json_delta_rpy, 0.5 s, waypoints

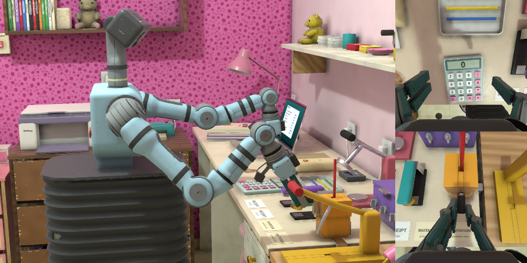R 533 -301 113, 50 0 -87, 0 -100 0, 17. L 580 212 114, 10 0 -99, 0 -100 0, 120. Camera 38 -1960 657, 12 97 -19, 99 -12 -2

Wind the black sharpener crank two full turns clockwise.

{"right": {"position": {"x": 0.2, "y": -19.2, "z": -5.4}, "rotation": {"roll": -0.1, "pitch": 0.0, "yaw": -0.3}, "grip": 0.00}, "left": {"position": {"x": -0.2, "y": 0.4, "z": 0.1}}}
